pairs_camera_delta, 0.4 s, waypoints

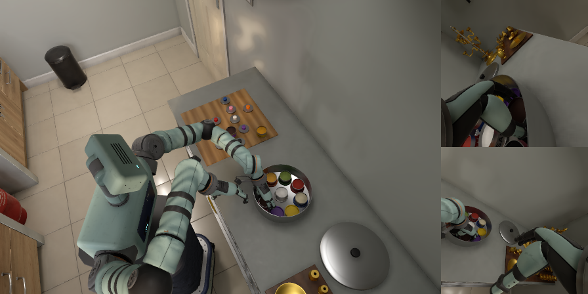R 27 162 937, 9 56 82, 99 2 -12, 81, tips 13 -10 103, 18 89 104, 3 90 105. L 190 236 1267, 9 56 82, -59 -63 50, 53, tips 13 -7 104, 18 -72 105, 3 -73 105. Base. Camera 1232, -9 -56 -82

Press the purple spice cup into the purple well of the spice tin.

R: position x=+0 y=+0 z=+0 | L: position x=+0 y=-3 z=-4 grip=+4 thumb thumb_x=+0 thumb_y=+3 thumb_z=+0 index index_x=-1 index_y=-2 index_z=+0 middle middle_x=+0 middle_y=-1 middle_z=+0 | base forward=+0 left=+0 turn_left=+0.0
